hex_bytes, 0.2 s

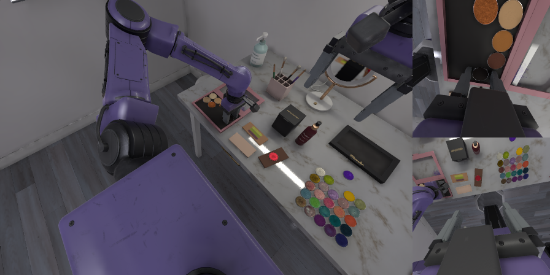R 243 226 219, 0 100 0, 62 0 -78, 94. L 106 583 434, 0 100 0, 79 0 61, 44. Camera 599, 0 87 49, 100 0 0

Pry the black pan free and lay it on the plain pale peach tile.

8008008008008008000008018027F87E57EE802AB2
